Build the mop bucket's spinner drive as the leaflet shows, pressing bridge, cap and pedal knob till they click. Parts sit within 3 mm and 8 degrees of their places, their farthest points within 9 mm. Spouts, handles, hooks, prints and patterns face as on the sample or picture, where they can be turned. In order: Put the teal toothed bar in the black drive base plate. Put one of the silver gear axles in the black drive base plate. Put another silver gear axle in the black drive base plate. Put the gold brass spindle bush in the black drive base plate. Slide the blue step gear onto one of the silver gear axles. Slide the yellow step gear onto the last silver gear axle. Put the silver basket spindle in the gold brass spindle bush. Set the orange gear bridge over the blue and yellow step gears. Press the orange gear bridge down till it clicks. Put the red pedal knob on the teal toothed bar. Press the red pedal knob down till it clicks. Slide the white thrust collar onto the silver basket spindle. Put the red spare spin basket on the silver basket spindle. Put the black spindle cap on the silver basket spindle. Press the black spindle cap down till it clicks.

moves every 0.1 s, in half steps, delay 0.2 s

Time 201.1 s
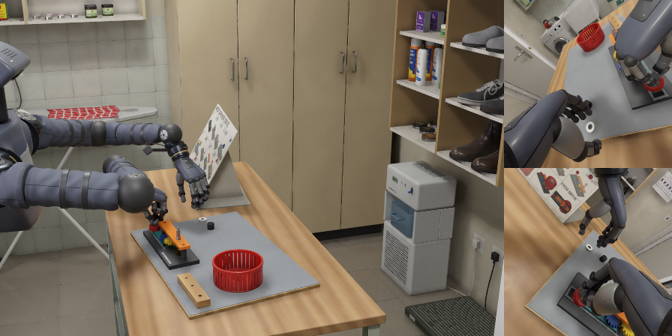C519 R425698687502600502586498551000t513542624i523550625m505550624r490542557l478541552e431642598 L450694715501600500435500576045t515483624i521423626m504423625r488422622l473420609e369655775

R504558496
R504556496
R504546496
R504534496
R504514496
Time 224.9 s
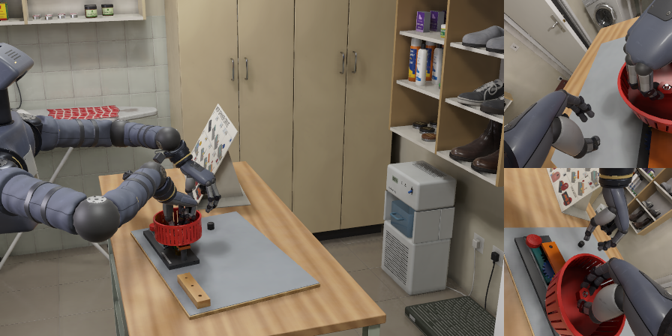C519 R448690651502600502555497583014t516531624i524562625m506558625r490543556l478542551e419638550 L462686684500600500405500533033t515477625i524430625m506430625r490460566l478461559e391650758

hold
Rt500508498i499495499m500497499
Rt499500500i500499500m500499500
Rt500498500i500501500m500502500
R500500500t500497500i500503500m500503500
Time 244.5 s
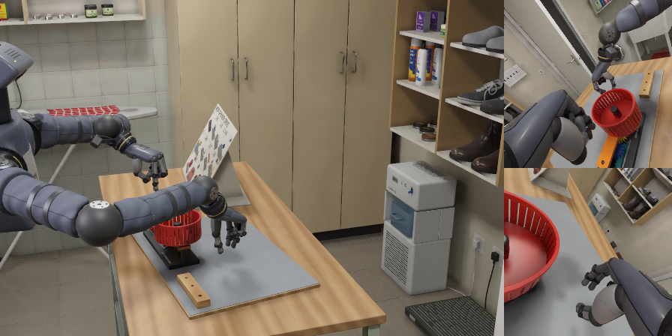C519 R481695635500600500556500583030t515524624i524569625m506570625r490540566l479539560e419641552 L431665669525595483409530530000t521456580i518452625m506456575r490460567l478461560e387647763

hold
Li499499500
Lt500500508i499491502m500500504
Lt498508529i499472505m499495522r500501513l501502505
Lt496532543i499456503m498472543r498491538l500500526
Lt495551534i502454499m498448544r497455553l497475546
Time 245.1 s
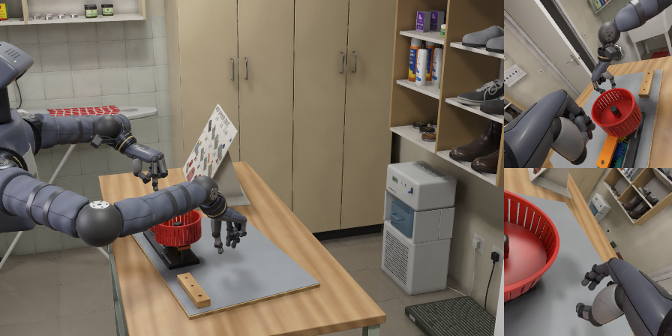C519 R481695635500600500556500583030t515524624i524569625m506570625r490540566l479539560e419641552 L431665669525595483409529530000t520456584i517450625m506457577r490460567l478461560e387647763

Lt497546515i505465495m499448527r496436540l493441539
Lt498529501i502480496m500468508r498450517l494437516
Lt500512498i503490497m500482500r501471500l498459496
Lt500505499r501489498l500484494
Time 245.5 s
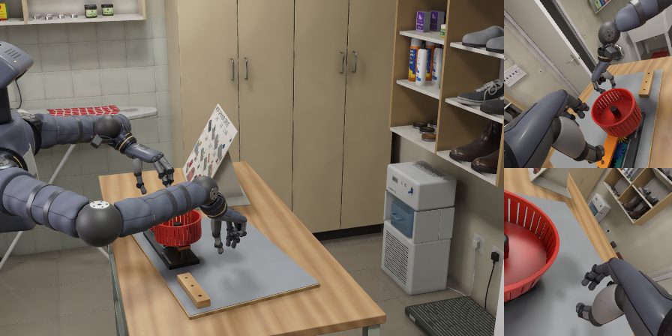C519 R481695635500600500556500583030t515524624i524569625m506570625r490540566l479539560e419641552 L431665669525595483409529530086t516504624i520402626m504406626r486411623l473423610e387647763

Lr501493499l500494497
Li500499500
hold
hold
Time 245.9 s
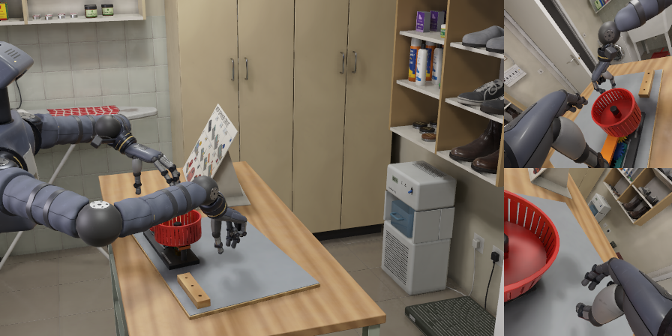C519 R481695635500600500556500583030t515524624i524569625m506570625r490540566l479539560e419641552 L431665669525595483409529530096t515512623i521395624m504394625r487393622l472396603e387647763

hold
hold
hold
hold
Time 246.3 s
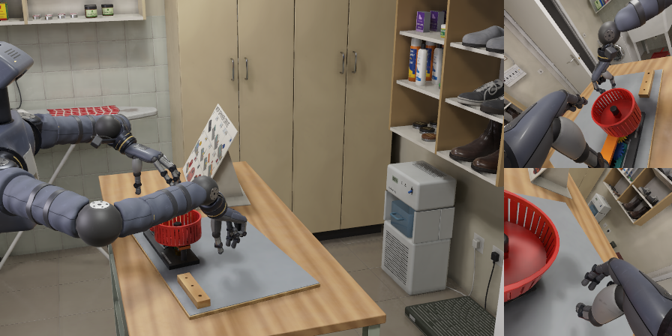C519 R481695635500600500556500583030t515524624i524569625m506570625r490540566l479539560e419641552 L431665669525595483409529530096t515512623i521394624m504394625r487393622l472395602e387647763

hold
hold
hold
hold
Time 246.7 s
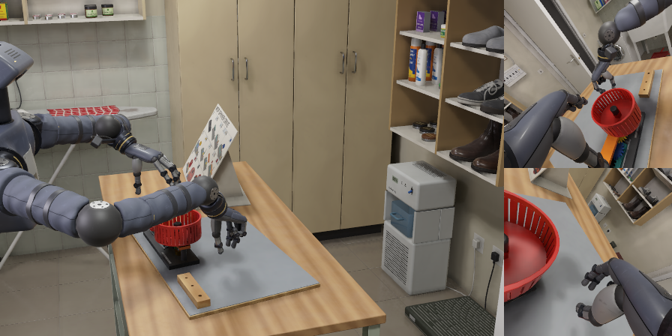C519 R481695635500600500556500583030t515524624i524569625m506570625r490540566l479539560e419641552 L431665669525595483409529530096t515512623i521394624m504394625r487393622l472395602e387647763

done
